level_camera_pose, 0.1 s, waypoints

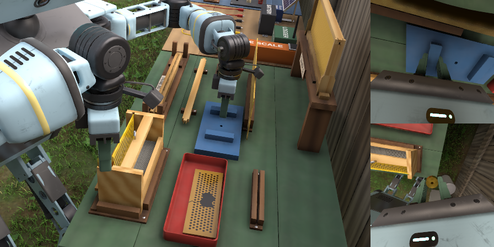R -109 480 572, 0 100 0, 21 0 -98, 28. L 168 668 1049, 0 100 -1, -17 -1 -99, 23. Base. Camera 698, 4 57 82, 100 -8 0
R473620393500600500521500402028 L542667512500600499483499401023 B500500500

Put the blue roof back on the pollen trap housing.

R473620393500600500521499402000 L542662512500600499484499401000
